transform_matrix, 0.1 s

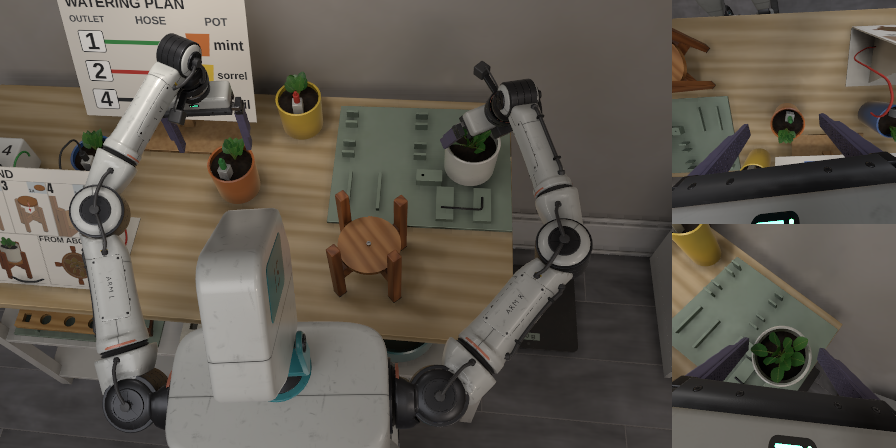R 666 -368 148, 40 18 -90, 41 -91 0, 128. L 583 176 252, 0 0 -100, 0 100 0, 128. Base. Camera -232 -167 1354, 49 7 -87, 1 -100 -8
right matrix: 0.822 0.408 0.398 0.666 0.366 -0.913 0.180 -0.368 0.437 -0.002 -0.900 0.148; gripper: 0.128
left matrix: -1.000 -0.001 0.000 0.583 -0.001 1.000 -0.001 0.176 0.000 -0.001 -1.000 0.252; gripper: 0.128
base: 0.000 0.000 0.000

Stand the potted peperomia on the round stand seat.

right matrix: 0.821 0.409 0.398 0.666 0.367 -0.913 0.180 -0.368 0.437 -0.002 -0.899 0.117
left matrix: -1.000 -0.002 0.000 0.583 -0.002 1.000 0.000 0.176 0.000 0.000 -1.000 0.252
